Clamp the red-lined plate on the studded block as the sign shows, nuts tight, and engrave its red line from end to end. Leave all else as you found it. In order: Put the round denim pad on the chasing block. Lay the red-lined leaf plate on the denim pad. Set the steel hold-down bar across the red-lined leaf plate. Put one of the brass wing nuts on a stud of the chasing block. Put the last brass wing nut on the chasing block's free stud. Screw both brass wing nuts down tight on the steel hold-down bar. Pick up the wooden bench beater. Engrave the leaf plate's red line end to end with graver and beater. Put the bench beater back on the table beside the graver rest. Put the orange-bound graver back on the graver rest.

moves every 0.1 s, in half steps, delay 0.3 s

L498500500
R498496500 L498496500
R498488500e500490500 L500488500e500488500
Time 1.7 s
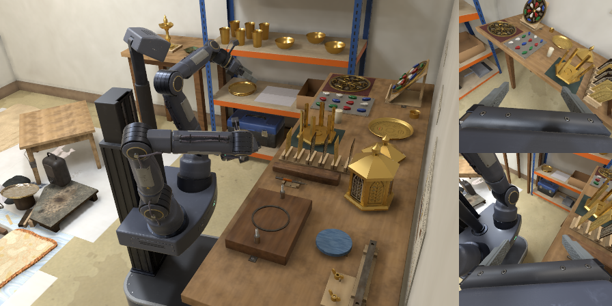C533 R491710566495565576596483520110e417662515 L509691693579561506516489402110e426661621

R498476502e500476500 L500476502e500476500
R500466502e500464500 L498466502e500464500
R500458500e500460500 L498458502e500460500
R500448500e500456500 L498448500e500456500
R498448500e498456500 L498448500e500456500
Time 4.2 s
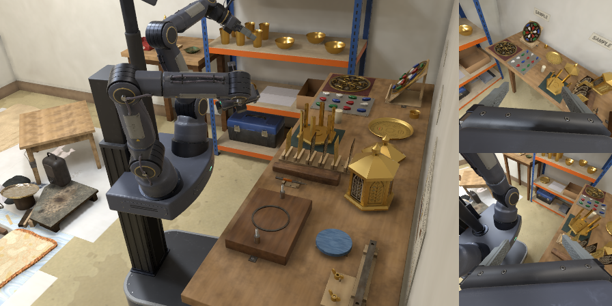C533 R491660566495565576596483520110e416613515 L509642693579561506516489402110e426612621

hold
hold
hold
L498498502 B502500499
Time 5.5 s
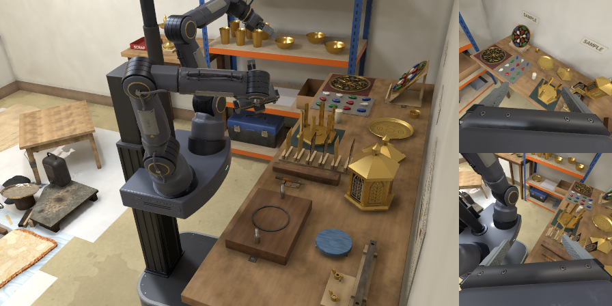C533 R512658553502565576598483512110e435611508 L541640678579561499507489401110e454610612

B516500492
hold
hold
hold
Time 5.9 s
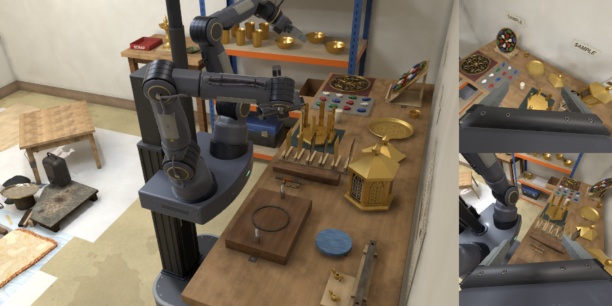C533 R526658542506564576598483507110e444611503 L562640665579561495502489401110e469610606

hold
hold
hold
hold
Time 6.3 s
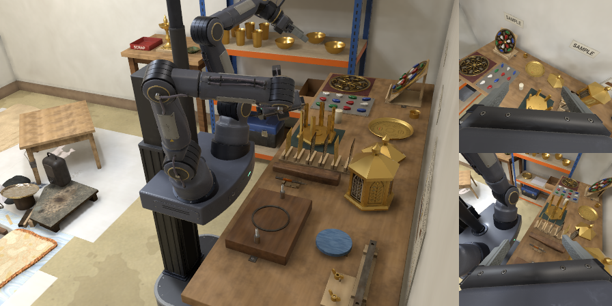C533 R525658542506565576598483507110e445611503 L561640665579561495502489401110e468610606

R503508495497508503500 L502504498506506501496
R508520483494516509500 L509512498512514501485
R515534470491528514500 L517522496522522503500
R523548460487540522500 L524530495532530505470
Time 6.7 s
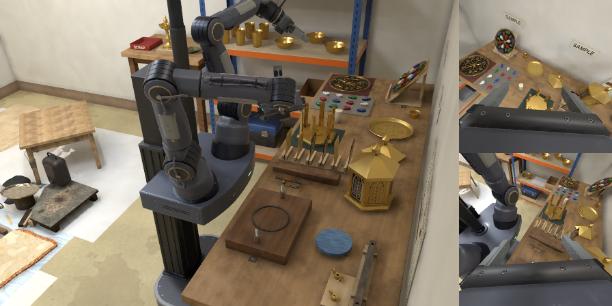C533 R526658542506565576598483506110e445611503 L562640665579561495501490401110e469609606

R529562449484552527500 L532538493542540505500
R534576438481564533500 L541546488548550506475
R536584430478572536500 L545554489554556507500
R536584428480572535500 L545554489556556508482
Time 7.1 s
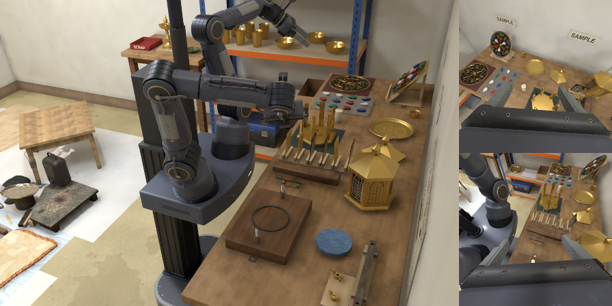C533 R530666535515571569599495484110e445611503 L566645664576565492483508402081e469608612

R539588423481578531500 L545556489558558506500
R539586423482580525500 L545554489556560506487
R537586424483582521500 L545554491554562506500
R536584426484582515500 L545552491552562505492
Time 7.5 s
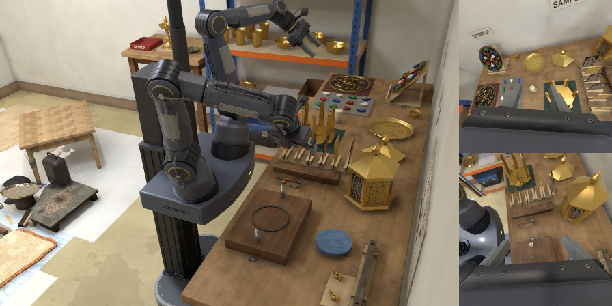C533 R538684520524585547577513437110e451611502 L576656662568573490446540426048e473607624

R536582426486584509500 L545554489550564507500
R534580426487582505500e567504531 L543554489548564506496
R531572433487574501500e577506549 L539548492542560505500
R525566440487568501500e587510570 L537544492538556506500
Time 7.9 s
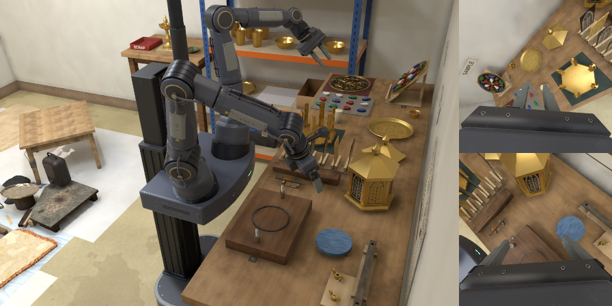C533 R546703504532593519525511404110e461612504 L586668660560579491421557478028e482607635

R521564451489556502500e594518578 L532538493531548507500
R517570461492544500500e596530568 L528534494527544506500
R512566474494526499500e579534544 L520526494522536505500
R505552487e553528522 L513518497516526503500
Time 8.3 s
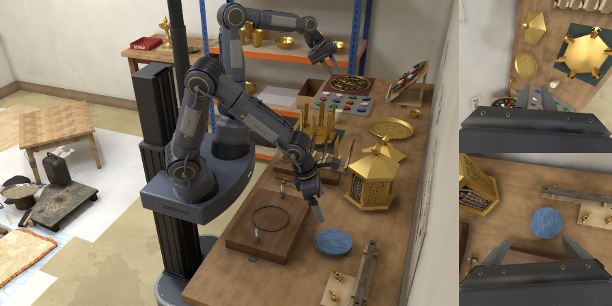C533 R553718491533594494473503404110e479614517 L595679658551585491420552530024e493609644

R501532494498502500500e529518508 L509512496512520503500
R498514500 L509510496510518502500
L509512496510520502500
L509514498510520502500
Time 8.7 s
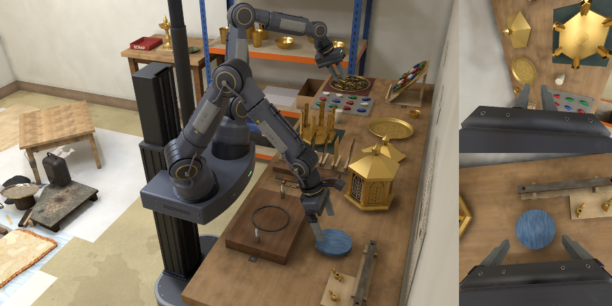C533 R556731486531594486458500409110e491620523 L600684657546588492428543555024e499611648

L515522495516530503500
R498498500 L526530493522542505500
L535540491525556507500
L541548490529566508500
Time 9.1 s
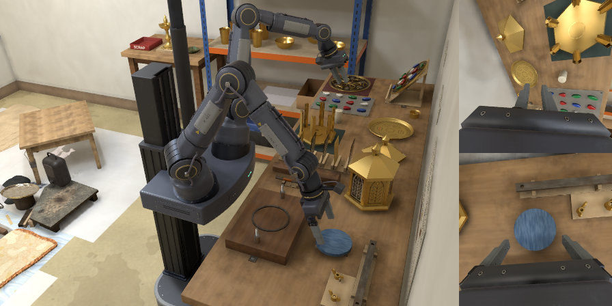C533 R556732486531594485458500409110e491620523 L602687656543590492437537569024e504612651

L543552489531574507500
L543552489529576506500e571546530
L543552489527576508500e573552530
L543552491525576509500
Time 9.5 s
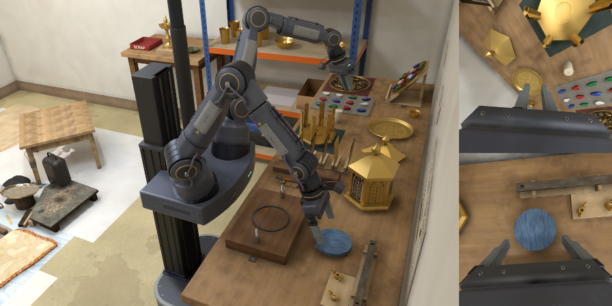C533 R556732486531594485458500409110e491620523 L610697655535593493471518594024e517619656

L543552489522578511500
L543552489520578511500
L544552487518580510500
L543552489516582510500
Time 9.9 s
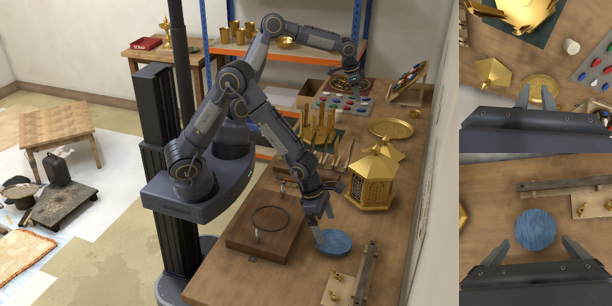C533 R556732486531594485458500409110e491620523 L620708653524597494526500597024e533630662

L541550490516578510500
L541550490516576510500
L537550492514566509500
L528552494511552506500
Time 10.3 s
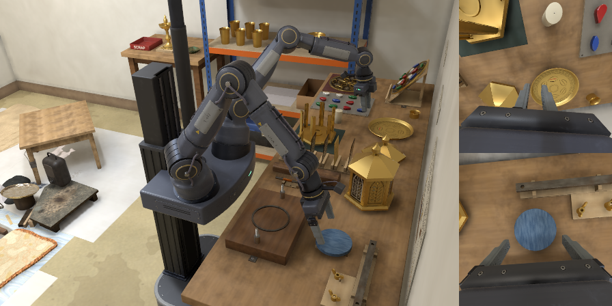C533 R556732486531594485458500409110e491620523 L630720651513599495575493566024e548645661

L517550498507534504500
L506542499
L500528500
hold
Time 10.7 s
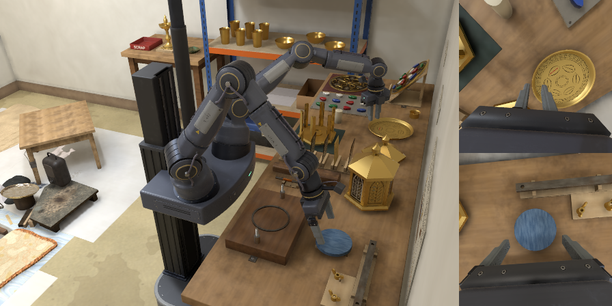C533 R556732486531594485458500409110e491620523 L637731649505600500596495527024e558658656

hold
hold
hold
hold
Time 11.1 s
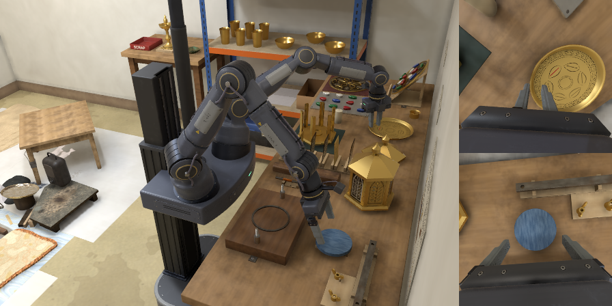C533 R556732486531594485458500409110e491620523 L638736649505600501597495524024e559660656

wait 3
R496498499 L497496497
L495496497
R497498497
hold
R496498499
hold
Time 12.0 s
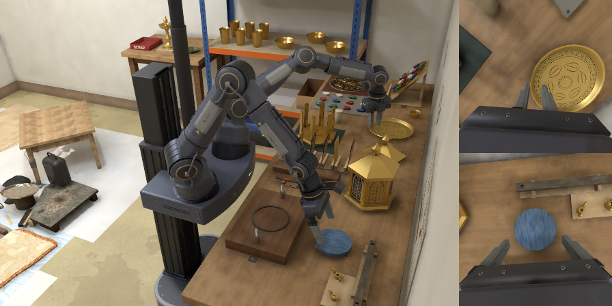C533 R556732486531594485458500409110e491620523 L638736649505600501597495524024e558659656

R498508500 L496506499
R500526498e524516501 L496520499
R505540497e536526502 L496532501502502500500
R510546494e541532499 L496536501
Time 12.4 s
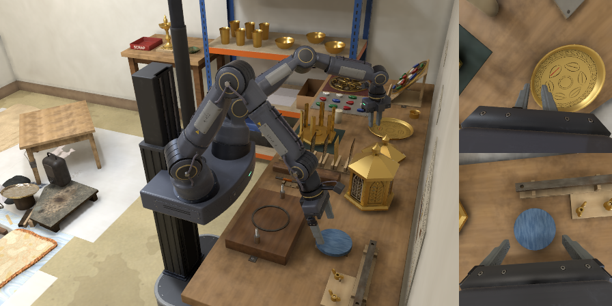C533 R555732486531594485458500409110e491620523 L638736649505600501597495524024e558659656

R516536491e537530498 L496530499
R521518486e532528505 L496524499
R523504487e525522509 L498514500
R523500487e523520509
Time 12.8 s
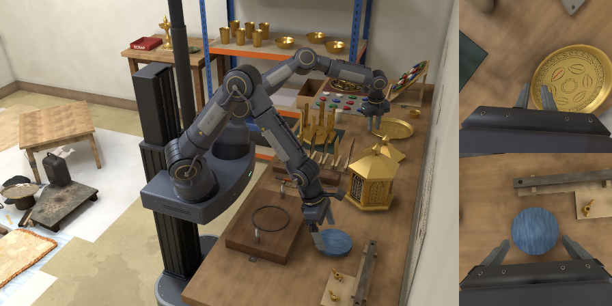C533 R557740485531594485458500409110e499626523 L637743649505600502597495524024e559662657

R516498491e517514506
hold
hold
R498500500500500500460 L498498498500500500476
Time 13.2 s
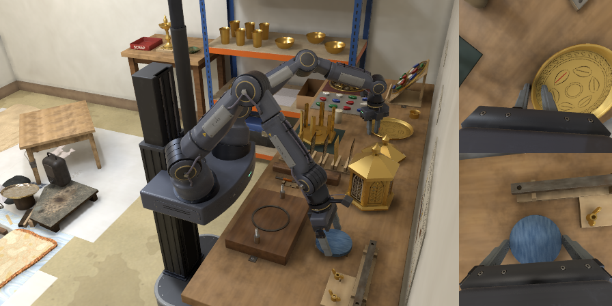C533 R563742483531594485458500409110e503629525 L637746649505600502597495524024e560663657

R498500500502500500460
R498500500502500500460
L496498499
R498498500
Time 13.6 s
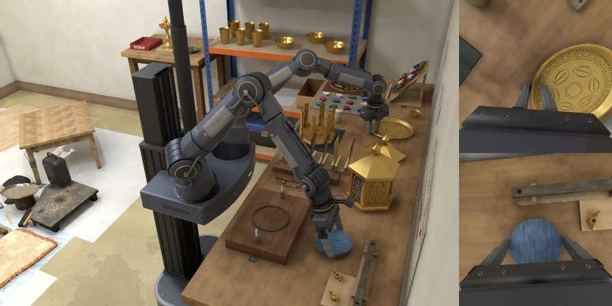C533 R563742483531594485458500409110e503629525 L637746649505600502597495524024e560663657

R498498500498500500490
R498498500498500500490
R496498499500500498490
hold
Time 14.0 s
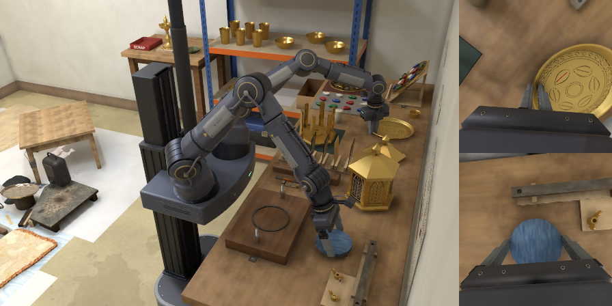C533 R563742483531594486458500409108e503629525 L637746649506600502597494523010e559663657

hold
hold
hold
hold
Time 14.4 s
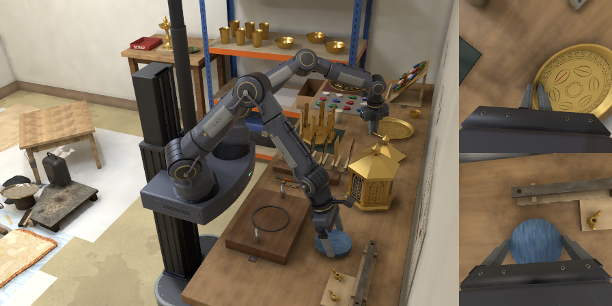C533 R563742483531594486458500409108e503629524 L637746649506600502597494523010e559663657

R498480500 L498484500
R496460501500498500500 L500468500
R473440511500486500500 L504452501
R446430523500470500500 L506442501
R414434537500452500500 L508434502
R392446546500438500500 L512428503
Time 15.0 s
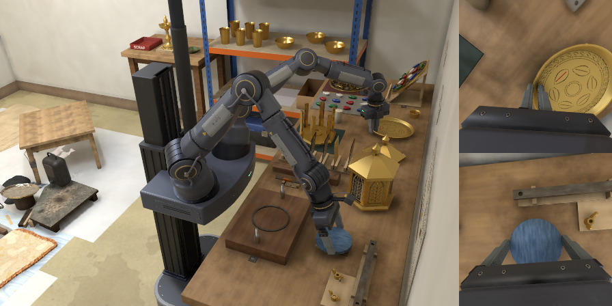C533 R563736483532594486460500409108e498625525 L638742649506600502597494523009e559661656

R385454551500432500500 L518426502
R382454552502430502500 L522424503
R378454553502430502500 L517420498
R378456551500430502500 L504410491500500498500
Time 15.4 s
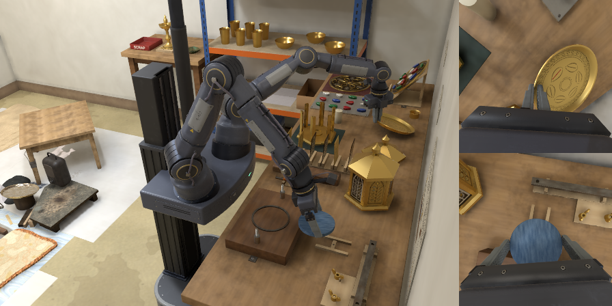C533 R544724491535594498495500400108e472611517 L641728650506600502597494523005e560659652

R395476543500440500500 L479410473e482458498
R419502532502454502500 L457418460501500496500e457428521
R451524518502474502500 L444422449501500494500
R480532506 L436426445
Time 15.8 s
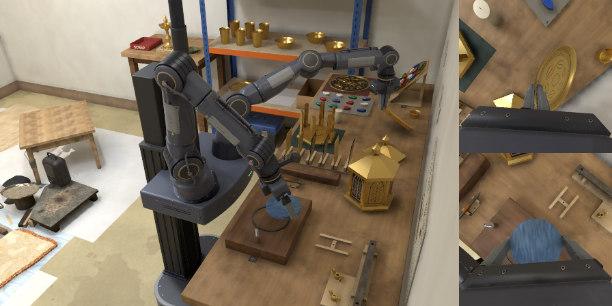C533 R520715501532594514544499410108e442609508 L643711649505600502597495524005e561657647

R496524499 L433430442499500496500
L433434442499500496500
L427434439
L424442436501500496500
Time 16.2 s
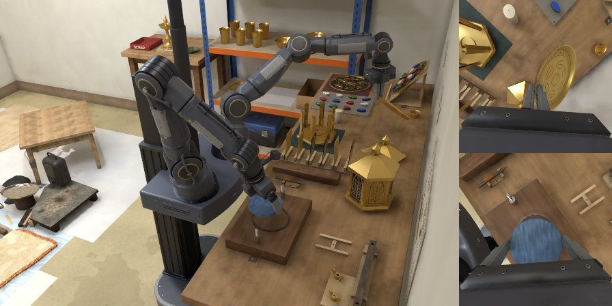C533 R512720505528594520557501418108e443609508 L632696638507600503597492524004e549639651

R498498500 L422454434501502496500
L419464431501502496500
L417474431501500496500
L415482428501500496500
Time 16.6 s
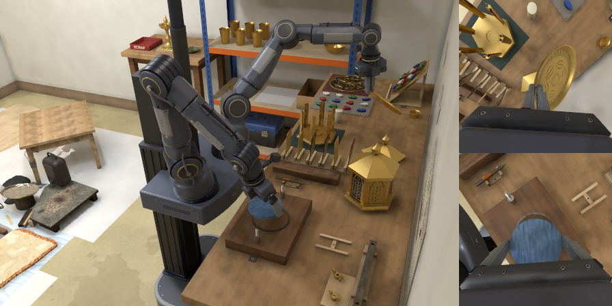C533 R512720505528594520557500418108e443609508 L617684625510599503597490524004e536627650

L417490429499500496500
L417494429499500496500
L415496430501500496500
L417496431501500496500
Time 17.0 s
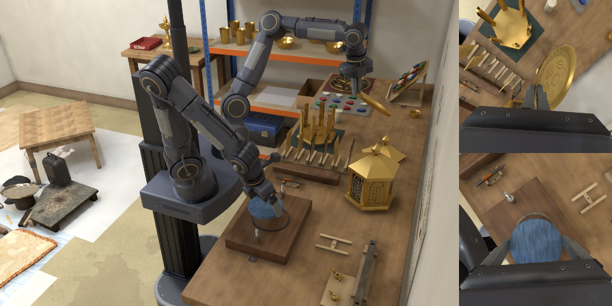C533 R512720505528594520557500418108e443609508 L600680610512599504596487523004e524619649

L415496428501500496500
L415496428501500496500
L417496431501502496500
L415498430501502496500e500498492
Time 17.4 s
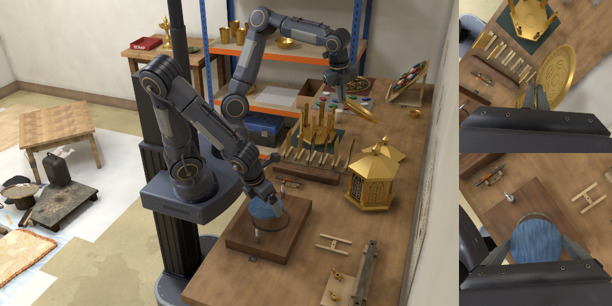C533 R512720504528594520557500418108e443609508 L582679595515599504596485524004e516615647

L413498430501500496500e511500488
L415498428499500496500
L415500428499500496500
L419506431501500496500
